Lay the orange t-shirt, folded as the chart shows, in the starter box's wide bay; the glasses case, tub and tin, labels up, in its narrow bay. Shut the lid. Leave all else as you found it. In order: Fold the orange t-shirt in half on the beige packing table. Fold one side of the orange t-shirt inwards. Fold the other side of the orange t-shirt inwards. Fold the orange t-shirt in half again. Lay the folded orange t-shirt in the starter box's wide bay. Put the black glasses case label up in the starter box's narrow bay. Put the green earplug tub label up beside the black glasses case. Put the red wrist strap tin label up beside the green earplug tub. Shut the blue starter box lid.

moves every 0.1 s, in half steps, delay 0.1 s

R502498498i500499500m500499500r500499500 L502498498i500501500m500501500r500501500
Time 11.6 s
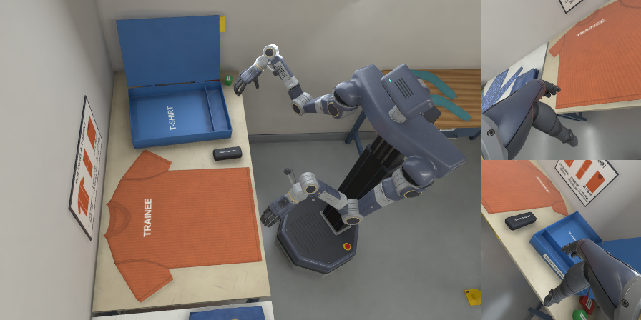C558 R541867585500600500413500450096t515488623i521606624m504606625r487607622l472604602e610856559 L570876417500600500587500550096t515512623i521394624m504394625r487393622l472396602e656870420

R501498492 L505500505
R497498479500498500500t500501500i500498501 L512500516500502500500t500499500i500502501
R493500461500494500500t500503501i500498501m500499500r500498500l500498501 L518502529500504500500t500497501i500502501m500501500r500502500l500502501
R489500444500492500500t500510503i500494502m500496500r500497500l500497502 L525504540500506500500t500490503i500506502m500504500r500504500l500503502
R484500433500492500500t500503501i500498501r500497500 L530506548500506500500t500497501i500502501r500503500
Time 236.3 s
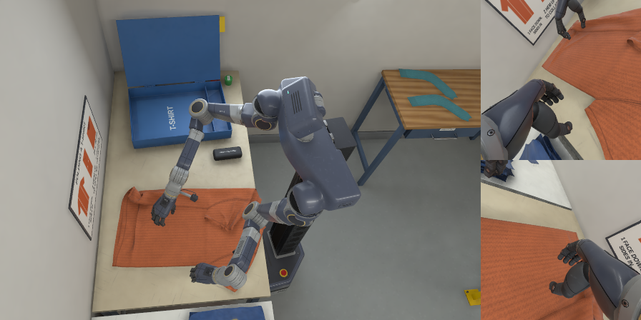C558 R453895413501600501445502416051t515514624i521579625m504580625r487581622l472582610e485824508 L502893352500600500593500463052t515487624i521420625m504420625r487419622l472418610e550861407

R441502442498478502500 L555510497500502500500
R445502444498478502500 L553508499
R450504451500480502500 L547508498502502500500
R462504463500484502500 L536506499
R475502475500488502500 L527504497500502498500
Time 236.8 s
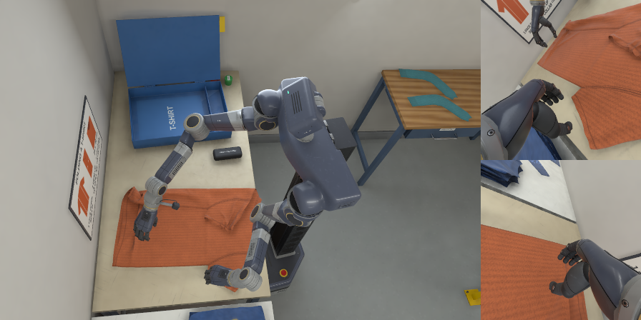C558 R437896397500600500463501407051t515514624i521579625m504580625r487581622l472582610e483824486 L515896351499600500592501461052t515487624i521420625m504420625r487419622l472418610e558864407

R487500488 L514502500
L506500503
hold
hold
hold
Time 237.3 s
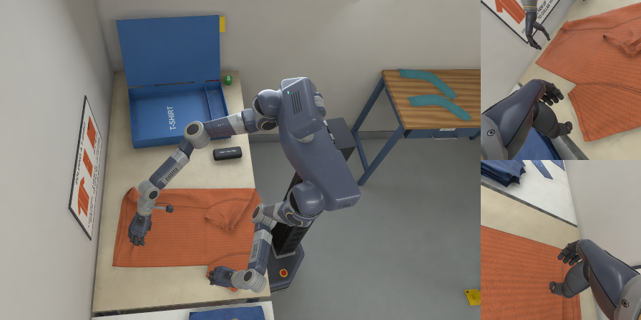C558 R433896393500600500468500405051t515514624i521579625m504580625r487581622l472582610e483825479 L519896351500600500592500460052t515487624i521420625m504420625r487419622l472418610e559864407

hold
R504498501 L504500501
hold
R504498501 L504500501
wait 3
R502498502 L500500502
R501498504 B500500501
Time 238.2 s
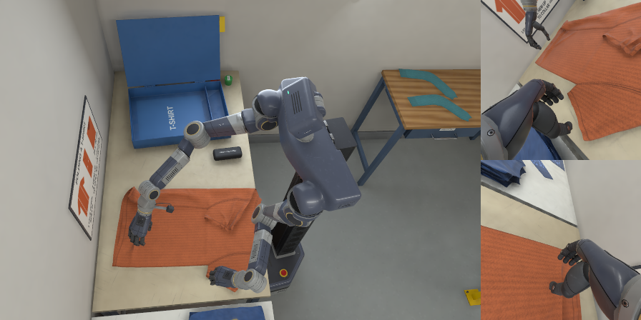C558 R433896393500600500468500405051t515514624i521579625m504580625r487581622l472582610e483825479 L519897350500600500592500460052t515487624i521420625m504420625r487419622l472418610e559864407

R501498506 L499498504 B500500502
R501498508 L497498504 B500500503
R501498510500502500500 L497500506500502500500 B500500504
R498498512 L495500505 B500500505
R498498514500502500500 L493498505500504500500 B500499506
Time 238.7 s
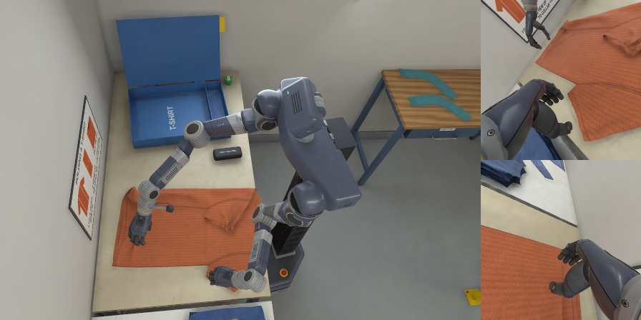C558 R433896393500600500469500405051t515514624i521579625m504580625r487581622l472582610e483825480 L519897351500600500592500461052t515487624i521420625m504420625r487419622l472418610e559864407

R498498514500504500500 L493498507 B500499507
R498500518 L493500509500502502500 B500500508
R497500520500504500500 L491500509500504502500 B500500509
R497498522500504500500 L489500509500504500500 B500499510
R495498524500504500500e498496518 L489498511500504500500 B500499511
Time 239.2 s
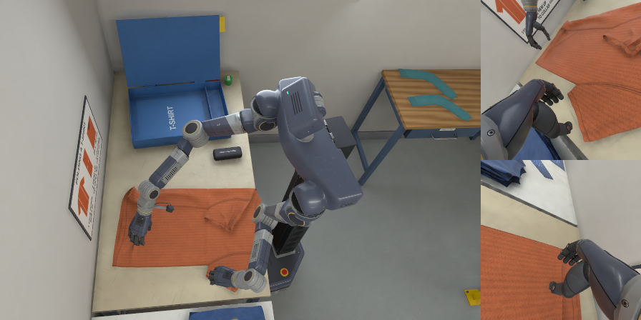C558 R433896393500600500468500405051t515514624i521579625m504580625r487581622l472582610e482825481 L519897351500600500592500460052t515487624i521420625m504420625r487419622l472418610e560864407

R495498526500504500500e496494518 L486498512500504500500 B500500512
R493498525500506500500 L486500512500506500500 B500500512
R495498526500506500500 L486500512500506500500 B500499513
R494498529500506500500 L484498512500506500500 B500499514
R494498533500506500500 L482498514500506502500 B499499516
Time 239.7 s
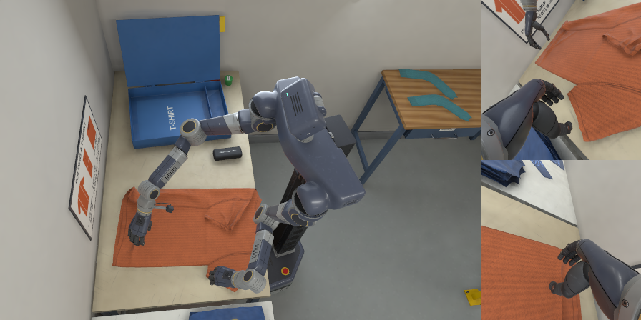C558 R433896393500600500468500405051t515514624i521579625m504580625r487581622l472582610e479825482 L519897351500600500592500460052t515487624i521420625m504420625r487419622l472418610e561864407

R491498535500506500500 L482500514500506502500e491494505 B499499516
R491498535500506500500 L482500516500506500500 B500499517
R491498535500506500500 L480498518500508500500 B500499517
R491500537500508500500 L478500517500508500500 B500499518
R491500539500508500500 L478500515500508500500 B500499519
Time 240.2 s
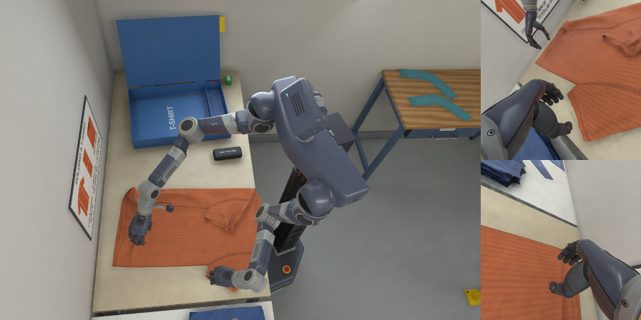C558 R433896394500600500469500405051t515514624i521579625m504580625r487581622l472582610e477825484 L519897351500600500592500460052t515487624i521420625m504420625r487419622l472418610e562863407

R491498541500508500500e500496530 L480498518500508500500 B500499520
R491498541500508500500e500494530 L478498517500508500500 B500499520
R488496543500508500500e502496533 L475498519500508502500 B500499520
R488498545500508500500e502500533 L475500519500508502500 B500499521
R490500545500508500500e502498533 L475500521500508500500 B500499522
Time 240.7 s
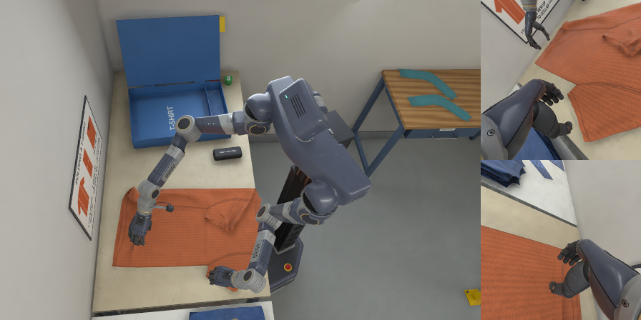C558 R433896394500600500468500405051t515514624i521579625m504580625r487581622l472582610e473824486 L519897351500600500592500460052t515487624i521420625m504420625r487419622l472418610e563862407

R490498545500510500500e504500533 L475498519500508500500 B500499523
R488498547500510500500e504500533 L473498519500510500500 B499499523
R488498547500508500500 L473500519500510500500 B499498523
R488498549500508500500 L473500521500508502500 B500498523
R490498549502510500500 L473498523500508502500 B500499524
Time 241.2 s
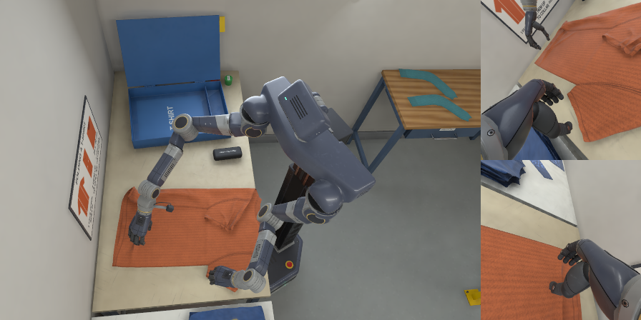C558 R433896394500600500468500405051t515514624i521579625m504580625r487581622l472582610e471824488 L519897351500600500592500460052t515487624i521420625m504420625r487419622l472418610e565861406

R488500549502510500500 L471500522500510500500 B500499524
R488500549500510500500 L473500521500510500500 B500499525
R489498551500510500500 L473498521500510500500e485490504 B500499525
R487498551500510500500 L471498520500510500500e483490504 B500499525
R487498551500510500500 L471500522500510502500e488492502 B500498525
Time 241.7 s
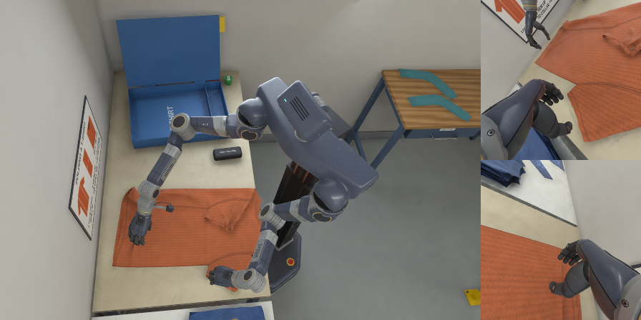C558 R433896394500600500468500405051t515514624i521579625m504580625r487581622l472582610e468825489 L519897351500600500592500460052t515487624i521420625m504420625r487419622l472418610e566860407

R487500551500510500500 L471500522500510502500 B499498525
R487498551500510500500e508494535 L471498522500510500500 B499499525
R489498551500510500500e508492535 L473498523500510500500 B500499525
R487496551500510500500 L473498521500510500500 B500498525
R487498551502510500500 L471500520500510500500 B500498525
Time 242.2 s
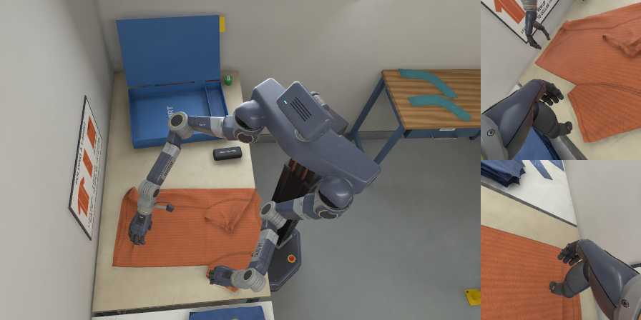C558 R433896394500600499468499405051t515514624i521579625m504580625r487581622l472582610e466824489 L519897351500600500592500460052t515487624i521420625m504420625r487419622l472418610e567858407

R487500551502510500500 L471500520500510502500 B500499525
R487498551500510500500 L473498521500510502500 B500499525
R488498549500510500500 L473498521500510500500 B500499525
R490498549500510500500e510494534 L473498523500510500500 B500499524
R490498549500510500500 L473500521500510502500 B500499524
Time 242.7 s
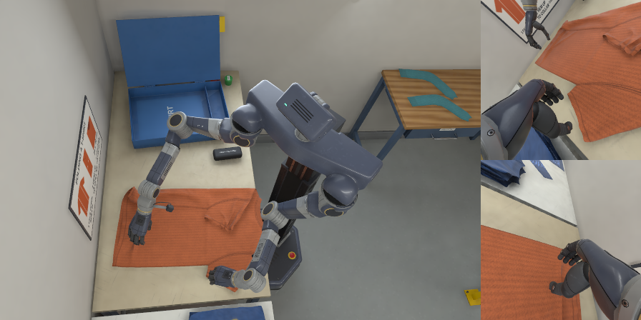C558 R433896394500600500468500405051t515514624i521579625m504580625r487581622l472582610e465824490 L519897351500600500592500460052t515487624i521420625m504420625r487419622l472418610e568857406

R488498549500508500500 L473500521500510502500 B499498524
R488498547500508500500 L473498521500508500500e486488502 B499498523
R490498547500510500500 L473498521500508500500e483488504 B500499523
R488498547502510500500 L475498519500510500500 B500499523
R488498543502508500500 L476500517500510500500 B500499522
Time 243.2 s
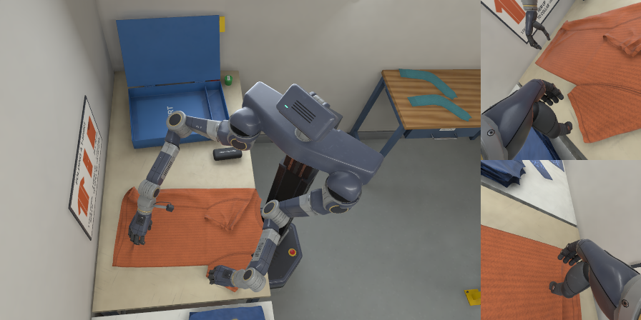C558 R433896394500600499468499405051t515514624i521579625m504580625r487581622l472582610e465823490 L518897351500600500592500460052t515487624i521420625m504420625r487419622l472418610e569855407

R490498543500508500500 L476498517502508502500 B500499521
R490498545500508500500 L477498519500508502500 B500499521
R490498543500508500500 L477500519500508500500 B500499521
R491498541500508500500e511492526 L477500519500508500500 B500499520
R491498539500508500500 L478498517500508500500 B500499519
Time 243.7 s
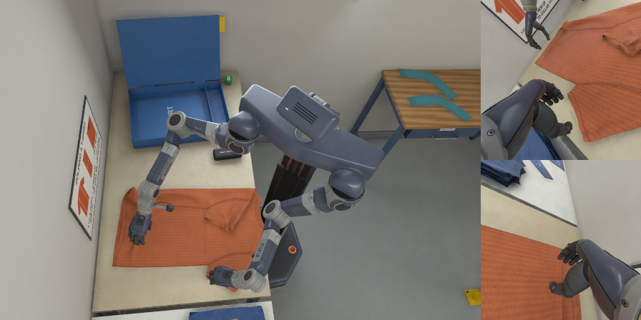C558 R433896394500600500469500405051t515514624i521579625m504580625r487581622l472582610e465823490 L519897351500600500592500460052t515487624i521420625m504420625r487419622l472418610e570854406

R491498537500508500500 L480498516500508500500 B500499519
R491498535500508500500 L482498516500506500500 B500499518
R492498533500506500500 L482498516500506502500 B499499517
R494498533500506500500 L482498516500506502500 B499499516
R494498533500506500500 L484500514500506500500 B500499516
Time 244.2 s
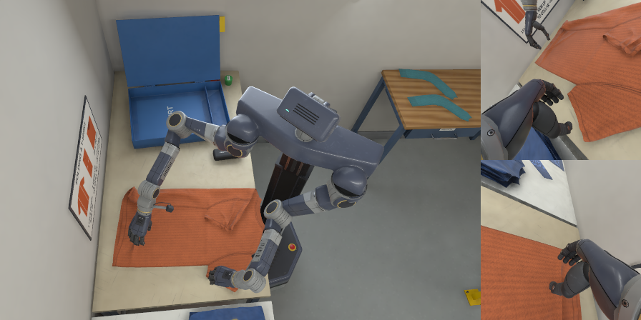C558 R433896393500600500468500405051t515514624i521579625m504580625r487581622l472582610e465822489 L519897351500600500592500460052t515487624i521420625m504420625r487419622l472418610e571852406

R494498531500506500500 L484500512500506500500e488490500 B500499515
R494500528502506500500 L485498510500506500500 B500499514
R495500526502506500500 L486498512500506500500 B500499513
R495498526500504500500 L488498513 B500499512
R495496524500504500500 L489498511500504502500 B500500511
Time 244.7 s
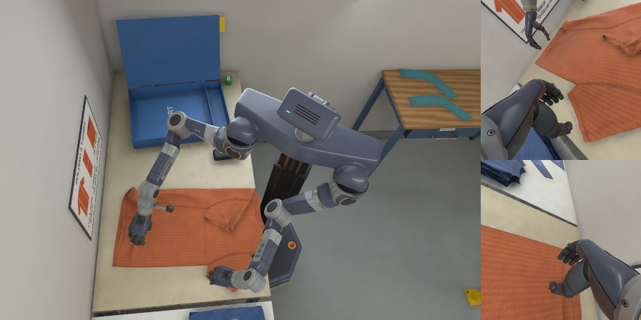C558 R433897394500600500468500405051t515514624i521579625m504580625r487581622l472582610e466821488 L519897351501600500592500460052t515487624i521420625m504420625r487419622l472418610e571851406

R495496524500504500500 L491498511500504502500 B500500510
R497498520500504500500e505494511 L491498509500504500500 B500499510
R498498518 L491500507500504500500 B500499509
R496498516500502500500 L493500507 B500500507
R498500514500504500500 L495500507500502500500 B500500506
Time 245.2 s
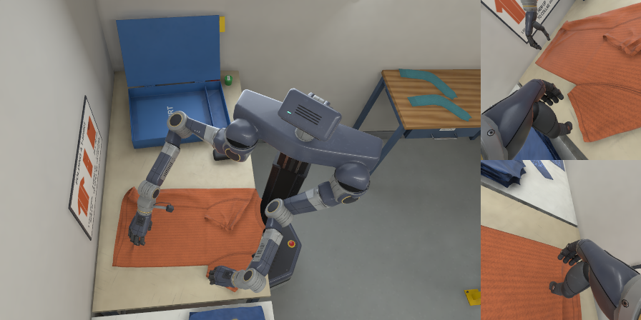C558 R433896393500600500469500405051t515514624i521579625m504580625r487581622l472582610e466820488 L519897351500600500592500460052t515487624i521420625m504420625r487419622l472418610e571850406

R500498512 L497498506 B500500506
R501498510 L497498504500502500500 B500500505
R501498508 L497498504 B500500503
R501498506500502500500 B500499502
R501498504 L500498502
